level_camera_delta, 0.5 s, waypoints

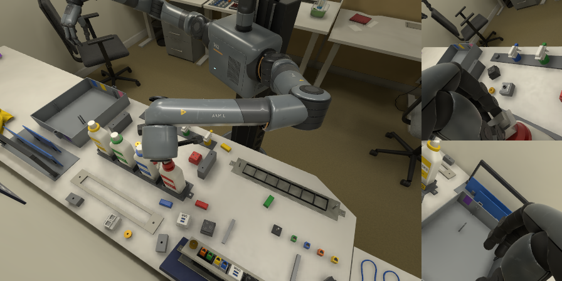R -588 474 943, 1 100 0, -40 1 -92, 37, tips 16 20 124, 26 73 125, 6 74 125, -13 40 67. L -146 544 362, -2 100 1, 46 2 -89, 9, tips 16 -33 124, 25 -59 125, 6 -59 124, -13 -42 59. Base. Camera 794, 0 79 61, 100 0 0

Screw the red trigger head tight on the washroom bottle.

R501499500500500500501t500499500i500500500r500500500 L502499500500501499491t502483494i499510496m500507496r500499499 B500500500
